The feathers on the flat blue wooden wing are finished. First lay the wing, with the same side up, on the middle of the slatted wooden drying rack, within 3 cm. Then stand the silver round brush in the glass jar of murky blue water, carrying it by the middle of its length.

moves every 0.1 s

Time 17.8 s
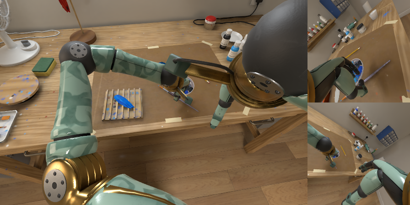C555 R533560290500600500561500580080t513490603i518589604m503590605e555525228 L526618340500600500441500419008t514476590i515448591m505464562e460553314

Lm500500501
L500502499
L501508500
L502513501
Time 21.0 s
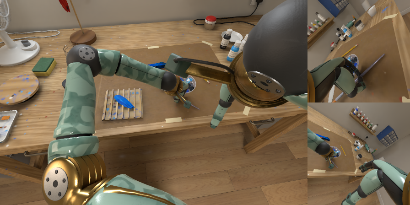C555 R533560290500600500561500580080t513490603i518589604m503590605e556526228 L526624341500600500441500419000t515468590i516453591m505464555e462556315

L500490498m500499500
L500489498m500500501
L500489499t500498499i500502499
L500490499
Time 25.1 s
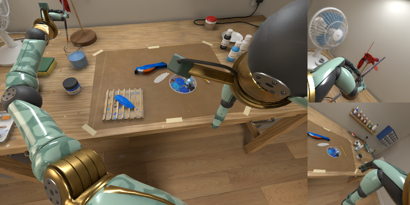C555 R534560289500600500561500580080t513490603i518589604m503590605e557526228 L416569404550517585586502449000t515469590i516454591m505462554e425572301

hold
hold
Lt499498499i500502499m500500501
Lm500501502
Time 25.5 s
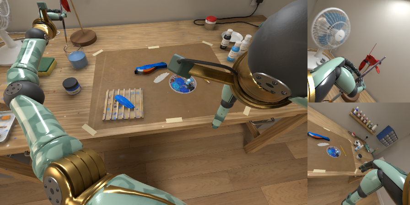C555 R534560289500600500561500580080t513490603i518589604m503590605e557526228 L414569405549516586587501451000t515469590i516454591m505462554e426571303

hold
Lt500498499
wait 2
Le502495501
Le502495501
Le502489500
Le503487500
Le503484501
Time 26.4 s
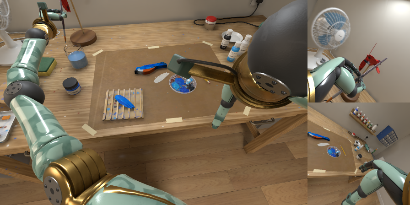C555 R534560289500600500561500580080t513490603i518589604m503590605e557526228 L415569405548516586587501451000t514469590i516454592m505464556e426571303

Re498502503 L502501496e503482500
Re499500504 L504508495502500497500e504476499
L501518491502499495500e506475499
L495532487e505485500
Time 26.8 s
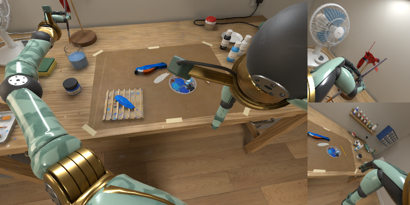C555 R534560289500600500561500580080t513490603i518589604m503590605e557526228 L418572406550513585586499449000t514468590i516454592m505464556e428565303

L490540486499497498500e504496502
L495539490498499500500e504508505
L499537492497500501500i501503498m500500501e501515505
L500529493t501497499
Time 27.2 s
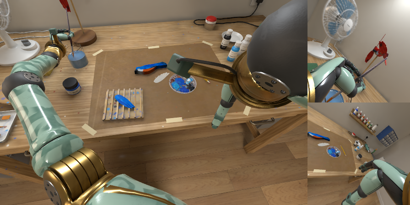C555 R534559290500600500561500580080t513490603i518589604m503590605e557526228 L414589403549514586587497451000t514468590i516454592m505464556e429566304

L500521494498500501500t501498499m500499500
L500513494t500498500
L501507495t500499500i500502499
Li500501500m500501500
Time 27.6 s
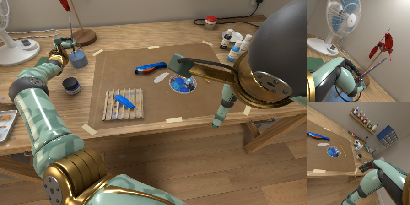C555 R534559289500600500561500580080t513490603i518589604m503590605e557526228 L414596402549515586587497451000t514469591i516454591m505463556e429570305

Lt500501500i500499500
Lt500503500i500497500
Lt500504500i500496500
Lt500506500i499494500m500500501
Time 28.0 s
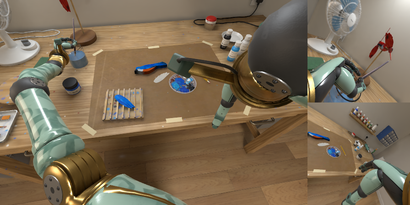C555 R534559289500600500561500580080t513490603i518589604m503590605e557526228 L414597402549516586587497451001t514471591i516451592m505464556e429570305

Lt500506500i499494500m500500503
Lt500504500i499495500m500500505
hold
hold
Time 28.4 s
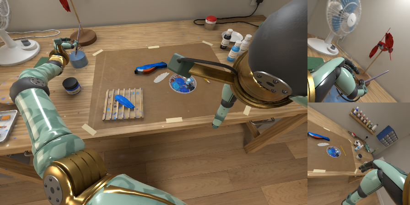C555 R534559289500600500561500580080t513490603i518589604m503590605e557526228 L414597402549516586587497451009t514476591i515445592m505464561e429570305

Lm500499502
hold
hold
hold
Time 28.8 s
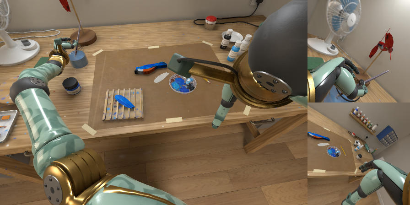C555 R534559289500600500561500580080t513490603i518589604m503590605e557526228 L414596402549516586587497451010t514476591i515445592m505463562e429570305

L500494490e497492496
L498489484e495483493
L497485478t499508500i499492500e500472493
L495481471t499510501i498490500e508463494
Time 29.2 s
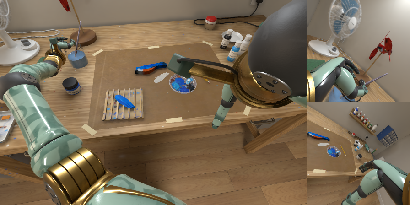C555 R534560289500600500561500580080t513490603i518589604m503590605e557526228 L413593397548516586587497451012t514478591i515443592m505463562e428562302

L494476467e514461494
L495474465t499505500e518464495
L496474465e521468496
L496474466t500501499e523474497
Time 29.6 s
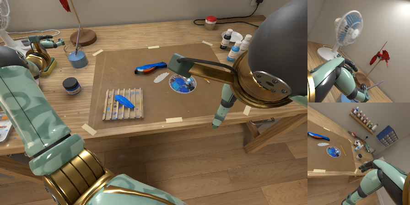C555 R534560290500600500561500580080t513490603i518589604m503590605e557526228 L409582382548516587588497452025t513486591i513435592m505463562e436544299

L497476468e522481499
L498481474e518488500
L499487483e511494501
L500494492e505499502
